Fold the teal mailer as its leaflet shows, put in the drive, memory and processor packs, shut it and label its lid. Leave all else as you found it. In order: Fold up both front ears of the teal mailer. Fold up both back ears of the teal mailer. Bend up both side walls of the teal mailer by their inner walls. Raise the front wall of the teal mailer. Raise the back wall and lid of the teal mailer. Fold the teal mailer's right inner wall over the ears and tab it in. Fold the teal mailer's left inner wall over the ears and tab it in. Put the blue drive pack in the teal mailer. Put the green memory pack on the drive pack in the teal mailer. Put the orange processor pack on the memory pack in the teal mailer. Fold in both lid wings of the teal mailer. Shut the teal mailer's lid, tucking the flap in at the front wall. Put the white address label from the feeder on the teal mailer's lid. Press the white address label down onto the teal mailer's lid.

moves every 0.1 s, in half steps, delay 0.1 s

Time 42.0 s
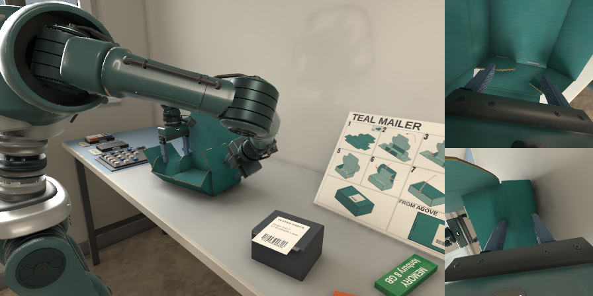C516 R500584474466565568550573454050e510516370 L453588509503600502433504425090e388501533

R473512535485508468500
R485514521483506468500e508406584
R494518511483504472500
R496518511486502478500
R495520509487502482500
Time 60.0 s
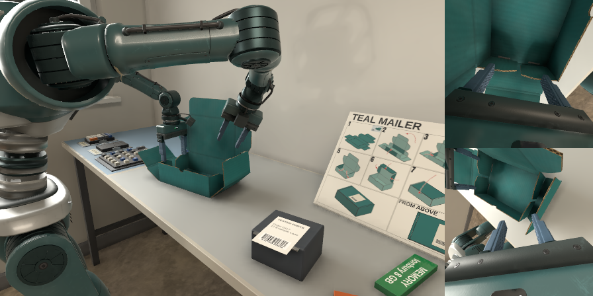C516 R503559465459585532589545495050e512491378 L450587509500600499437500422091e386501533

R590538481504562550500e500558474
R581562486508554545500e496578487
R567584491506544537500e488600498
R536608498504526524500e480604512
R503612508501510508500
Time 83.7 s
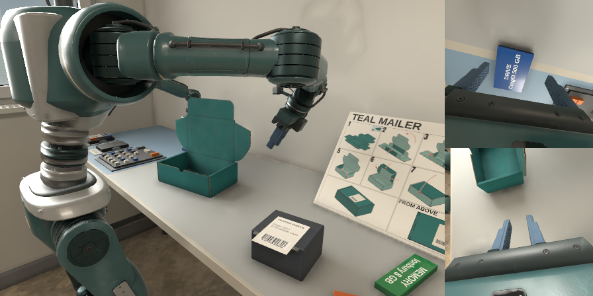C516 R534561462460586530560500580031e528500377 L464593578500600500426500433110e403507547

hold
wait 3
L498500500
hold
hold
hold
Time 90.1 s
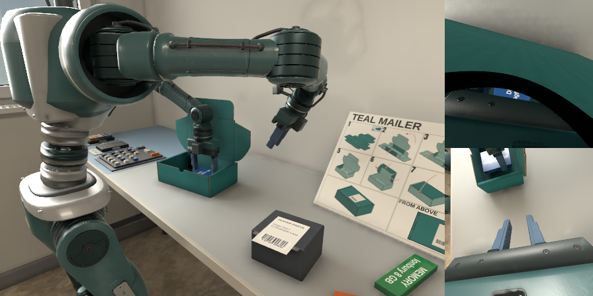C516 R534561462460586530560500580031e528499377 L480600493500600500581500442077e425512533

L498520500
L500512500
hold
hold
L500502500
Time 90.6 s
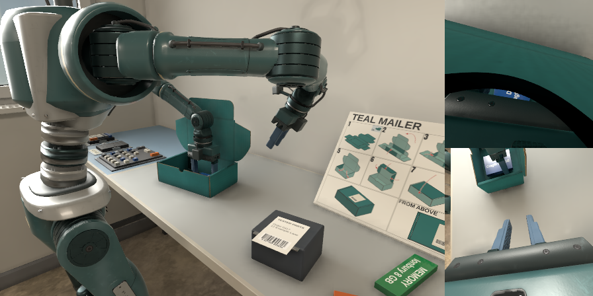C516 R534561462460586530560500580031e528500377 L479603493500600500581500442077e426514532

hold
R503500495500504500540 L500502500500500500519
R516504473498518500500
R531510444494536499500 L500498500
R545514417492554499500 L498476500500502498500
R553516402490564500500 L494448503500504498500
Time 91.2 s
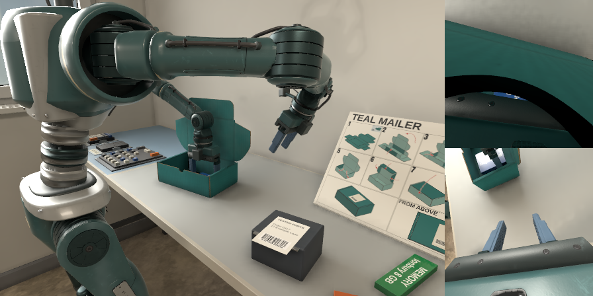C516 R539562454466587534574502568057e527499370 L479603493500600500581500441096e426514532

R556516397490566500500 L484420511501514496500
R558518397490566500500 L469404519501526494500e457436544
R558518395490566500500 L451404533502540489500e438426551
R558518395490566500500 L438414541502550488500
R558516397490564500500 L425430547502558486500
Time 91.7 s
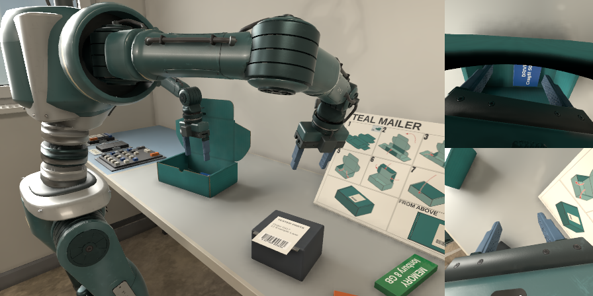C516 R556568425492591540600506507071e515499345 L469579499508600501562496421096e411497544

R558516397490564500500 L417442552503564483500
R558518395490562500500 L410454558505570483500
R556518397490560500500 L408464556505572483500
R558516397490556500500 L408472556503572481500e331492506
R556516399492552499500 L408478558503572481500e329500486
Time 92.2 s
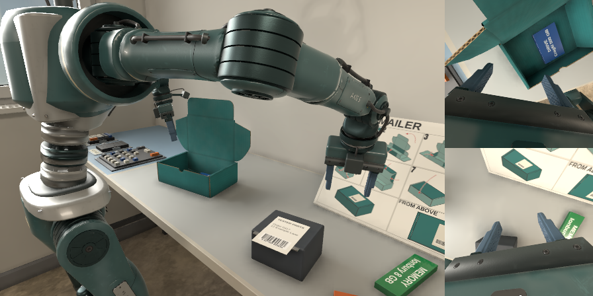C516 R571572398512594531588505452071e508499336 L446567513523597493503492400096e371491552

R551522406492548499500 L412484555505568483500
R550526409492546499500 L414488555505568483500
R547538415494542499500 L423490549504562485500
R545556417494540499500 L432494544504554487500
R536566435494532501500e527508526 L454498528503536491500
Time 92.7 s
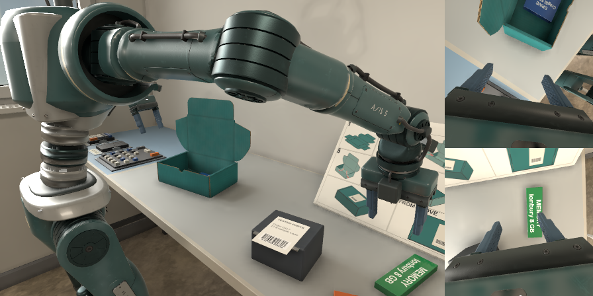C516 R584580377521596520564502423071e508499335 L427564524531593481452498413096e339495543

R522564464496518501500e525508530 L480500513502516498500
R510542486498508498500
R501522496
hold
hold
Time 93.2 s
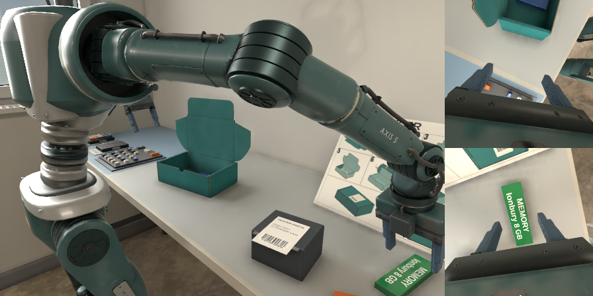C516 R588591369523596515554500416071e512501341 L423564527531593478442500419096e332497539

hold
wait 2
R500498500
hold
hold
R498502500e497510494 Le495512497
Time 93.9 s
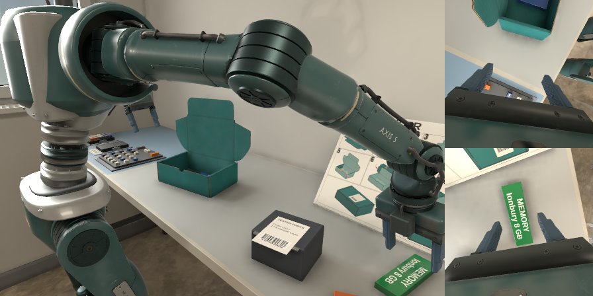C516 R588591370523596515554500416071e512501341 L423564527531593478442500419096e332497539

R498510502
R498520502
R499536504 L500498500
R496548503
R498542500
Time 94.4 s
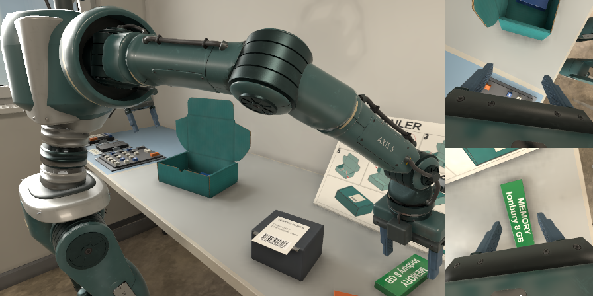C516 R587598370523596515554500416071e514505343 L423563527531593478442500419096e332498539

R500530498500502500500
R500516500
hold
hold
R500500500
R500500500500500500471
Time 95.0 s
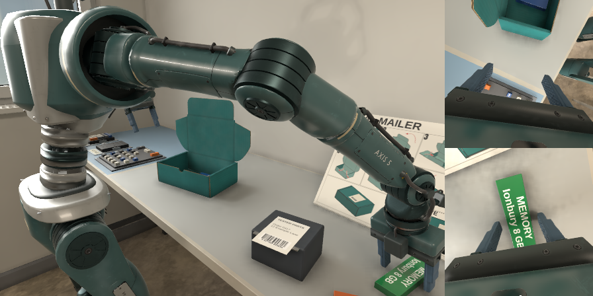C516 R587602370523596515553500415071e515506345 L423564527531593478442500419096e332498539

hold
hold
hold
hold
hold
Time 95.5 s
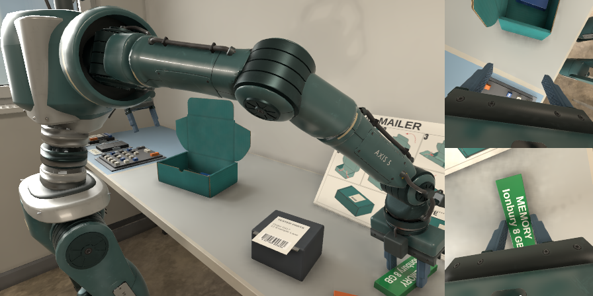C516 R587602370523596515553500415045e515506345 L423564527531593478442500419096e332498539

R500496502
R496472503500498500500
R491442508500494500500
R472416517500482500500
R453406532500468500500
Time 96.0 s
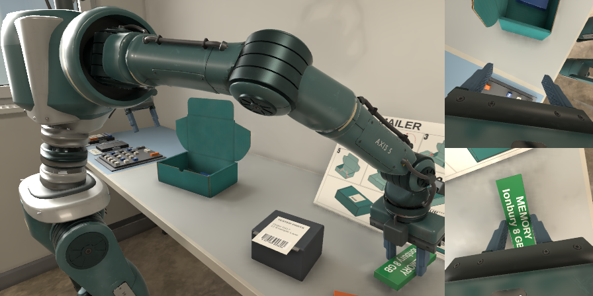C516 R585591372523596516558500418044e510502339 L423564527531593478442500419096e332498539

R432416544500454500500
R416436555500442502500
R405458562500436502500
R400472567500434502500
R398482572500436502500
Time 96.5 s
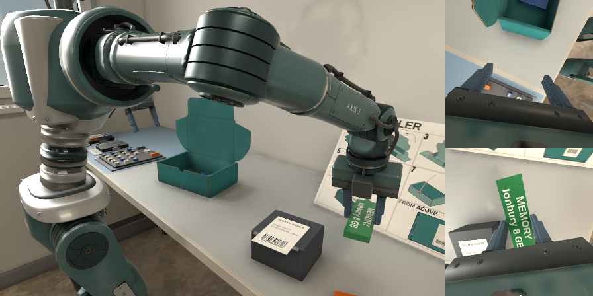C516 R563576386513596525590499457044e499499327 L423564527531593478442500419096e332498539

R401488577500438502500
R404492583500444502500
R409492588500448502500
R414494589500454502500
R416494593502456502500
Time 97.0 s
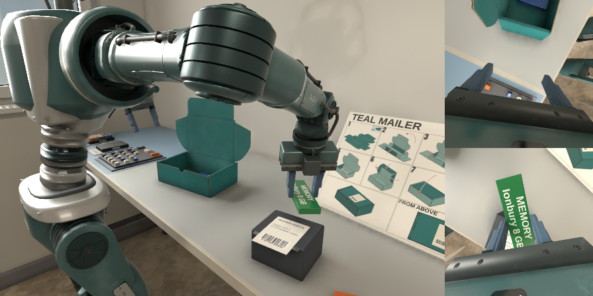C516 R540573404500596527600499501044e500499328 L423564527531593478442500419096e332498539

R417496595502460502500
R421498596500464502500
R423498598500466500500e562504567
R425498598500468500500e564498581
R427496599502470502500e560500593
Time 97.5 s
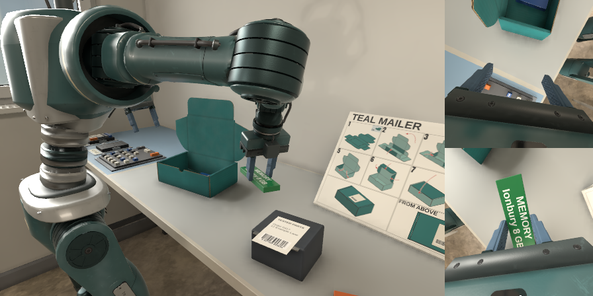C516 R516572432490596525593500538044e515500345 L423564527531593478442500419096e332498539

R428498601502470502500e558502602
R428500603502472502500
R430500603500474500500
R430502601500474500500
R430502601502474500500
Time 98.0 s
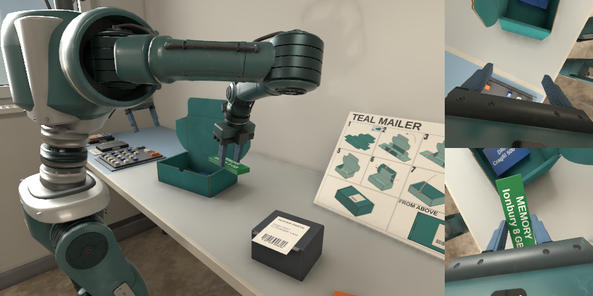C516 R499572455484596522582500558044e526501369 L423564527531593478442500419096e332499539

R428504601502474502500e508506633
R428506603500474502500
R430510603500472500500
R435516594502474500500
R447522574502480500500
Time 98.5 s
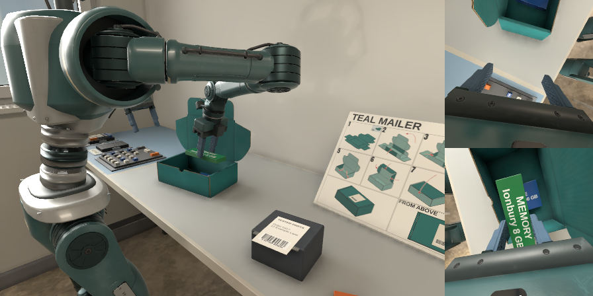C516 R479575484479596517563500577044e525506410 L423564527530593478442500419096e332499539

R464526551502488500500
R484518525500494500500
R495506507
hold
hold
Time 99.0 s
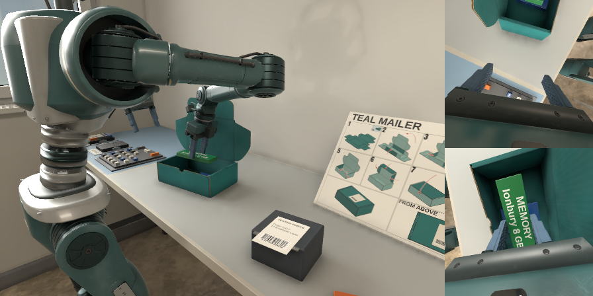C516 R473578491478596516559500581044e522509418 L423564527531593478442500419096e332499539

hold
hold
R502518500
R502540500
R500564500e493530505
R498576500e489534508
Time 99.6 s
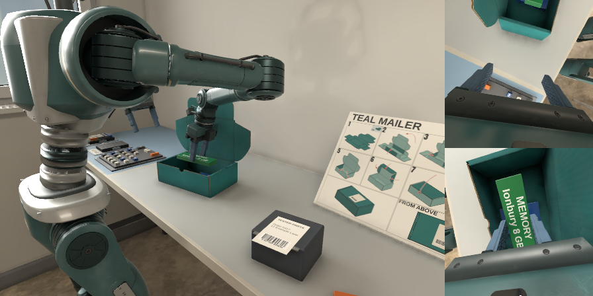C516 R474584491478596516559500581044e521512418 L423564527531593478442500419096e332499539

R500566500e489532508
R500546498
R500528500
R500518500
R500510500
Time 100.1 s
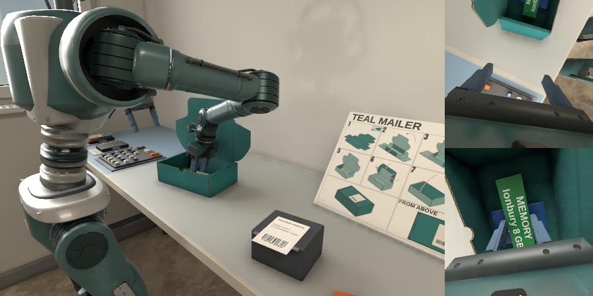C516 R474597491478596516559500581044e519518419 L423564527531593478442500419096e332499539

hold
hold
R500504500500500500519
hold
hold
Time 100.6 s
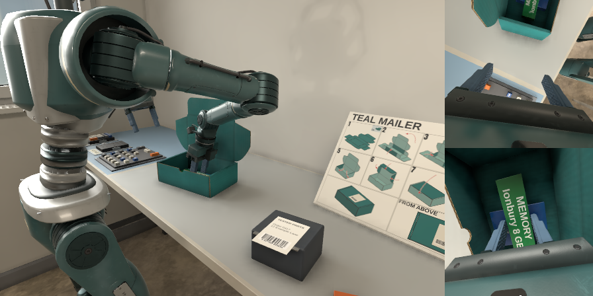C516 R474598491478596516559500581055e519519419 L423564527531593478442500419096e332499539

hold
hold
hold
R502484498
R503458493
R511434480500502500500
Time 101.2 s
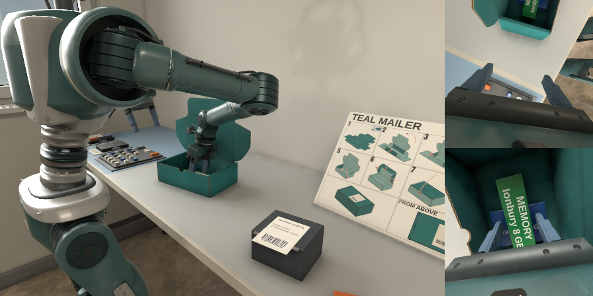C516 R474596490478596516559500581063e520517418 L423564527531593478442500419096e332499539

R523418458498506500500
R537422433498510500500e534446423
R547440415498512500500e531448406
R553460402496512499500e523464393
R556476395496512499500e513476382
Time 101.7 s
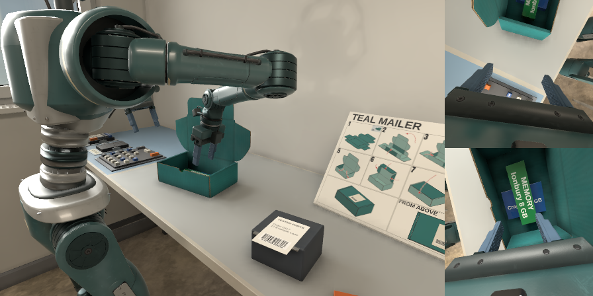C516 R481579478479596517564500577063e527506404 L423564527531593478442500419096e332499539

R555488393496514501500
R555496393496514501500
R557502393494514499500
R557504393494516499500
R557502393494518499500
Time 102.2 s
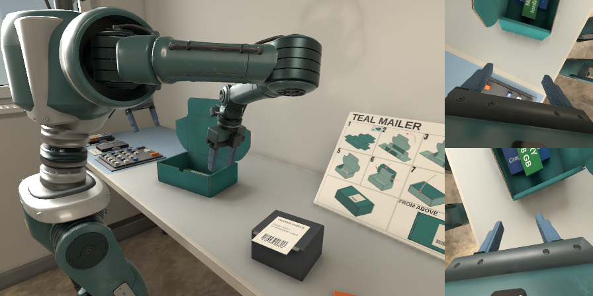C516 R496575450482597516573502568063e527502371 L423563527531593478442500419096e332499539

R555502393494520499500
R555502393493522497500
R557504391493526497500
R559504391493528497500
R557502393491528497500
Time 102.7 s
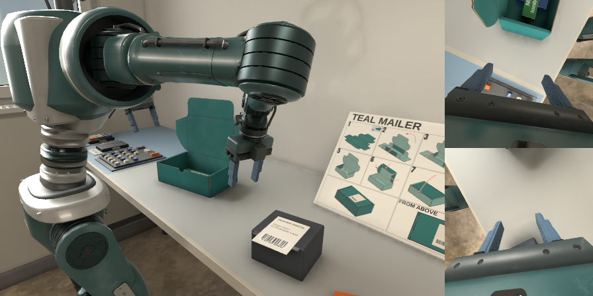C516 R513576419487598515586504551063e509501337 L423564527531593478442500419096e332499539

R557502393491530497500
R557502393491534497500
R557502393491536497500e440502455 Le500498500
R555502393489538498500
R556504395489538498500
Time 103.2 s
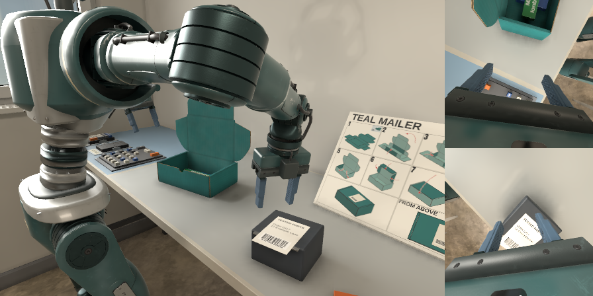C516 R527577394492599512597505526063e496500325 L423564527531593478442500419096e332499539

R557506391489540496500
R557508393489540496500
R555514393489540496500e481504493
R554526398491540497500
R553540402491538497500
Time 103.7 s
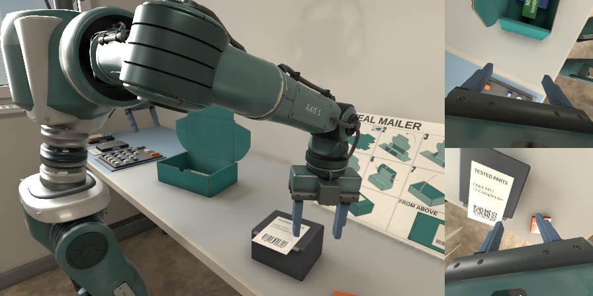C516 R544579364498600504599503486063e487500319 L423563527531593478442500419096e332498539

R541550420491530497500
R527554453493518497500
R511544478498508498500
R503522493
hold
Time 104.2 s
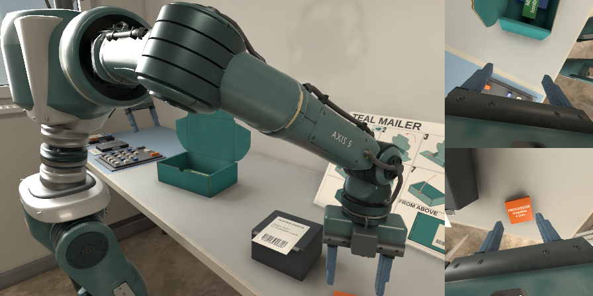C516 R552591349500600500594500467063e491500322 L423564527531593478442500419096e332498539

hold
hold
hold
R502510502500500500521
R503522504
R503538504
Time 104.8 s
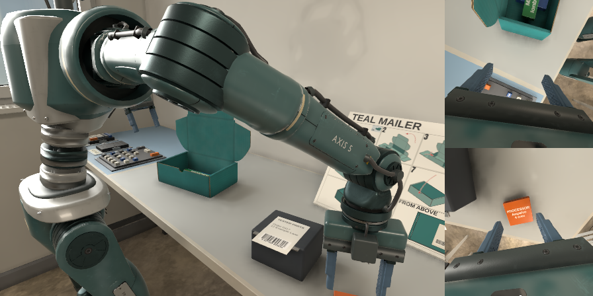C516 R552593350500600500594500467075e493500323 L423564527531593478442500419096e332498539

R502546502
R502542502
R502530500
R500516500
hold
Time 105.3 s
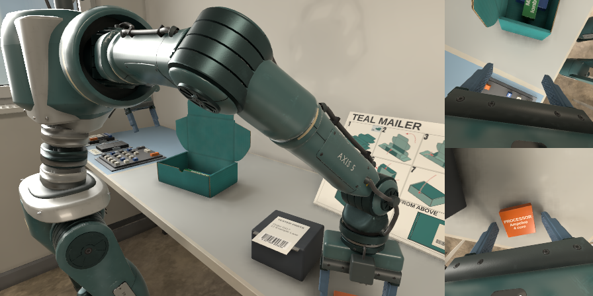C516 R553602350500600500594500467084e498500327 L423564527531593478442500419096e332498539

hold
hold
R500500500500500500470
hold
hold
hold
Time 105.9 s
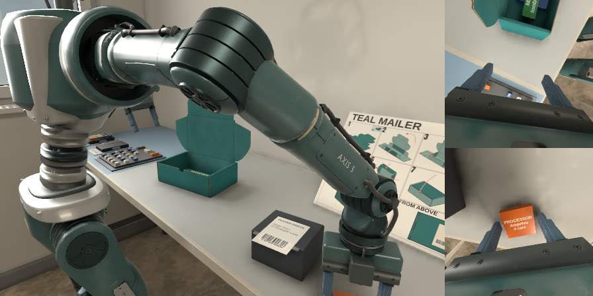C516 R552603350500600500594500467062e498500327 L423564527531593478442500419096e332498539

hold
hold
R500486502
R499460504
R488432514500502500500e455500471
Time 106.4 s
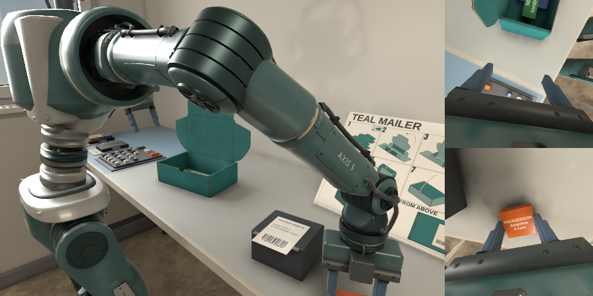C516 R552601350500600500594500467057e498500326 L423564527531593478442500419096e332498539

R474408527500506500500
R457408544500508500500
R441422561500512500500
R429444575500514500500
R423462584500516500500e481502493
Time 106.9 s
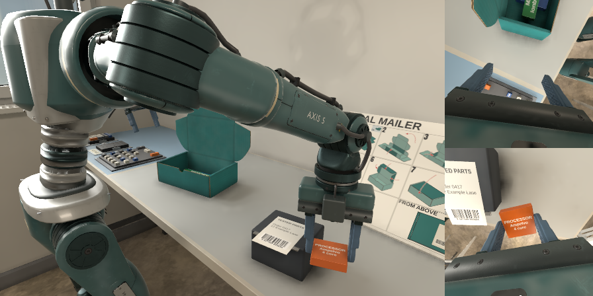C516 R540578363501600500591500459057e484499318 L423564527531593478442500419096e332498539

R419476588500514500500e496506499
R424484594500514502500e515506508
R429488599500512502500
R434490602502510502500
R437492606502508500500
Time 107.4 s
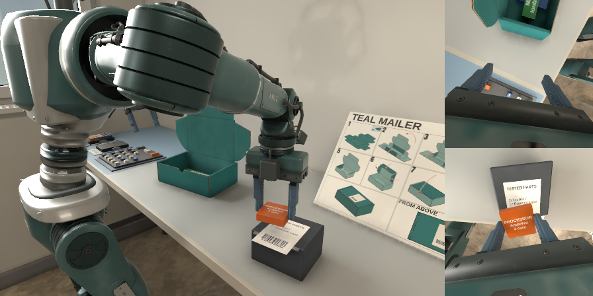C516 R520574387500600500586500449057e489500321 L423563527531593478442500419096e332498539

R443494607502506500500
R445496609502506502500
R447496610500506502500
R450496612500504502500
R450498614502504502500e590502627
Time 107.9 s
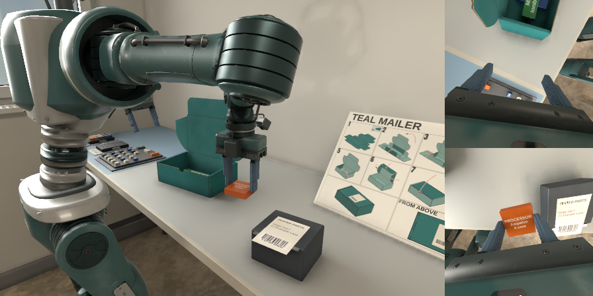C516 R505572415500600499584499445054e514501343 L423564527530593478442500419096e332498539

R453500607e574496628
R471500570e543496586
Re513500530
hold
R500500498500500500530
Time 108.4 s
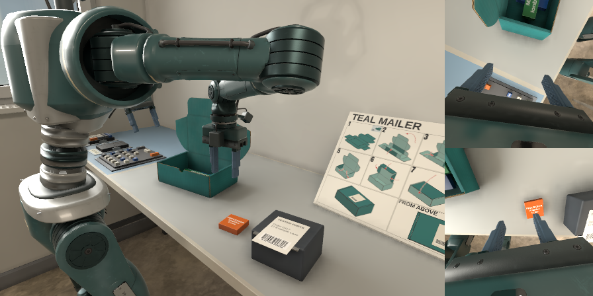C516 R498572430500600500583500444054e524500361 L423563527531593478442500419096e332498539

R506506485
R514518463
R521544444500502500500
R524572437
R519580456500502500500
